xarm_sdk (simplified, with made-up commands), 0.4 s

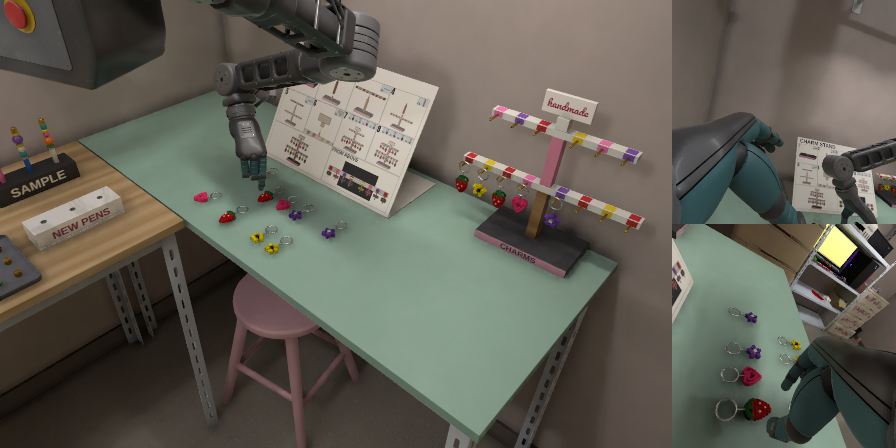R 310 -118 61, 0 0 -100, -75 -67 0, 22, tips 15 21 124, 15 73 125, 6 43 74, -10 40 66. L 242 254 328, 15 -84 -52, -92 7 -38, 96, tips 15 12 123, 21 -106 124, 4 -106 125, -13 -107 122. Base. Camera -551 -703 724, 72 33 -61, 41 -91 0
right.set_servo_cartesian([309.9, -118.1, 61.5, -179.9, 0.2, -48.2])
right.set_gripper_position(197)
right.move_thumb(15.0, 20.7, 124.1)
right.move_index(15.2, 72.8, 125.1)
right.move_middle(6.5, 43.1, 74.2)
right.move_ring(-9.8, 39.9, 65.6)
left.set_servo_cartesian([241.9, 253.8, 328.4, -144.0, -49.9, -123.5])
left.set_gripper_position(850)
left.move_thumb(15.1, 12.0, 123.1)
left.move_index(21.1, -105.7, 124.2)
left.move_middle(4.0, -106.2, 125.3)
left.move_ring(-12.5, -106.9, 121.5)
base.move(0.0, 0.0, 0.0)

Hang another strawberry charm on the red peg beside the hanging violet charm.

right.set_servo_cartesian([317.4, -127.1, 26.5, -179.9, 0.2, -48.2])
right.set_gripper_position(201)
right.move_thumb(15.2, 20.7, 124.2)
right.move_index(14.9, 73.4, 125.1)
right.move_middle(6.4, 43.0, 73.9)
right.move_ring(-9.8, 39.9, 65.7)
base.move(-0.1, 0.0, 0.0)
